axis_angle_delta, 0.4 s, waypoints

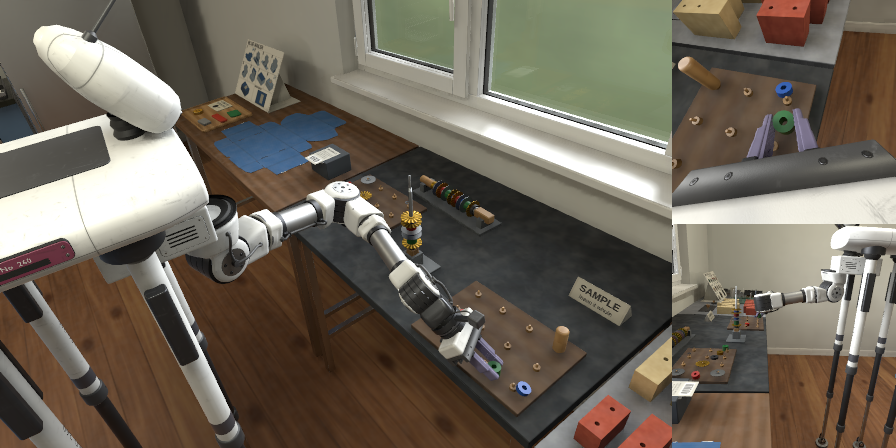R 652 -396 50, 39 -59 -70, -84 -55 0, 26. Base. Camera 167 -838 902, 31 75 -58, 88 -47 -13

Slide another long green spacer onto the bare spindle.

position: 2.0 10.4 10.8; rotation: 0.02 0.02 1.00 15.7; gripper: 2.0
base: 0.0 0.0 0.0
